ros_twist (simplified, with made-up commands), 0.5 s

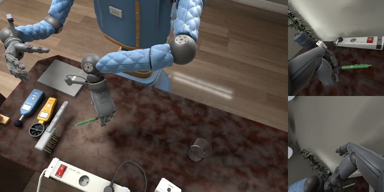R 579 -150 1055, -5 100 4, 97 4 24, 96, tips 17 -13 122, 29 106 124, 6 107 125, -18 107 121. L 623 92 866, 11 -8 -99, -63 -78 -1, 0, tips 17 -34 107, 25 -53 108, 6 -44 67, -13 -42 60. Camera 881 339 1613, -48 -15 -87, -35 93 3

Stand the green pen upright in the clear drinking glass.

right_twist: {linear: {x: 0.000, y: 0.001, z: 0.000}, angular: {x: 0.00, y: 0.00, z: 0.00}}
right_gripper: {position: 0.096}
right_thumb: {thumb_x: 0.000, thumb_y: 0.000, thumb_z: 0.000}
right_index: {index_x: 0.000, index_y: 0.000, index_z: 0.000}
right_middle: {middle_x: 0.000, middle_y: 0.000, middle_z: 0.000}
right_ring: {ring_x: 0.000, ring_y: 0.000, ring_z: 0.000}
left_twist: {linear: {x: -0.023, y: 0.194, z: 0.111}, angular: {x: 0.56, y: 0.30, z: -0.11}}
left_gripper: {position: 0.000}
left_thumb: {thumb_x: 0.000, thumb_y: 0.000, thumb_z: 0.000}
left_index: {index_x: 0.000, index_y: 0.000, index_z: 0.000}
left_middle: {middle_x: 0.000, middle_y: 0.000, middle_z: -0.002}
left_ring: {ring_x: 0.000, ring_y: 0.000, ring_z: -0.002}
